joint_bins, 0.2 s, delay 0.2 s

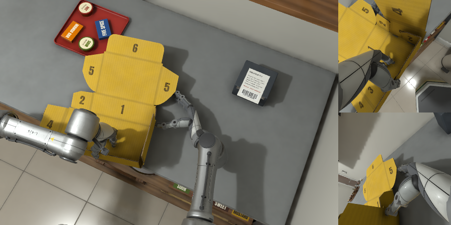R joints 43 44 -38 61 131 -45 14, 751 -212 56, -11 98 -18, 97 6 -25, 104, tips 9 -6 133, 27 136 123, 6 141 128, -14 136 122. L joints 61 16 -64 99 55 -99 73, 533 -80 50, -49 11 -87, -85 18 50, 67, tips 16 -35 133, 25 -113 135, 6 -122 132, -11 -113 131. Torso joints 749. Base. Camera 327 -431 1253, 33 16 -93, 42 -91 -1

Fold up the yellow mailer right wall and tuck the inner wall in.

142 114 134 91 125 95 110 255 128 128 128 128 128 128 128 128 128 128 128 128 128 128 128 128 128 128 128 165 128 128 128 128 128 128 128 128 128 128 128 128 128 128 128 128
